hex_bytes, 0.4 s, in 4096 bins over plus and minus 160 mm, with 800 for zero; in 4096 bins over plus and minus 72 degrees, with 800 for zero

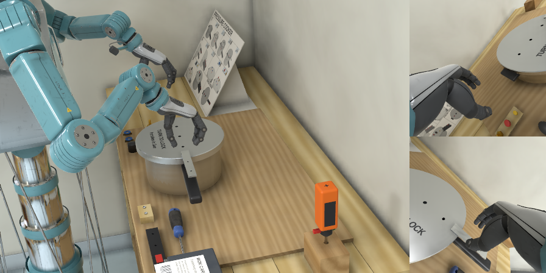R -111 788 1486, 0 100 0, 98 0 21, 41, tips 15 19 125, 21 75 126, 4 75 125. L -208 778 1857, 0 100 0, -100 0 5, 60, tips 15 -9 124, 21 -84 125, 4 -84 125. Base. Camera 994, -3 46 88, 100 7 0

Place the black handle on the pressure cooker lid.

7FE8077FC80080080092E80080080080080080080080080080080080080080080060D80080080080080080080080080077145A802
